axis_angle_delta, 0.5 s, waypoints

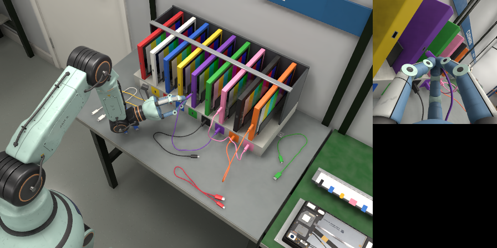R 589 -85 153, 75 -62 23, -66 -73 17, 0, tips 0 -6 149, 6 4 149, -6 4 149. Base. Camera -137 -678 1205, 48 38 -79, 61 -79 -1

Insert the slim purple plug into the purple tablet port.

position: 0.4 0.0 0.1; rotation: -0.59 -0.12 0.80 1.9; gripper: 0.0; thumb: 0.0 1.0 -0.5; index: -1.0 -0.7 -0.6; middle: 1.0 -0.7 -0.6
